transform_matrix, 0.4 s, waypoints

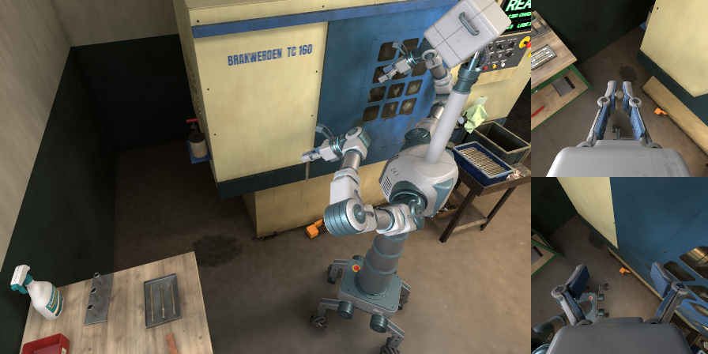R 258 -452 777, 73 -3 -69, -3 -100 0, 96. L 418 149 692, 79 0 -61, -1 -100 -1, 10. Base. Camera 168 1052 1481, 30 -65 -69, -91 -41 -1
right matrix: 0.685 -0.035 0.728 0.258 -0.023 -0.999 -0.025 -0.452 0.728 0.000 -0.685 0.777; gripper: 0.096
left matrix: 0.615 -0.008 0.789 0.418 -0.013 -1.000 0.000 0.149 0.789 -0.010 -0.615 0.692; gripper: 0.010
base: 0.000 0.000 0.000

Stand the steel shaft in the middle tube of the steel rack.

right matrix: 0.685 -0.035 0.728 0.258 -0.023 -0.999 -0.026 -0.451 0.728 0.001 -0.685 0.777
left matrix: 0.615 -0.008 0.789 0.418 -0.012 -1.000 -0.001 0.150 0.789 -0.009 -0.615 0.692; gripper: 0.000
base: 0.109 0.060 0.068
